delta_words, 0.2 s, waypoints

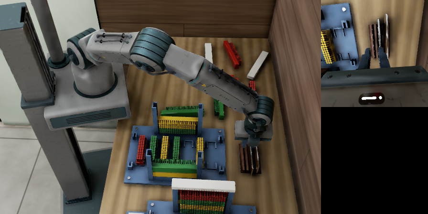R 251 1028 727, 1 98 18, 100 1 -8, 18. Base. Camera 1928, -3 75 66, 100 4 0

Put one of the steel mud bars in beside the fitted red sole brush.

R right 12 down 7 near 1 tipaway 1 tipright 1 B500500500
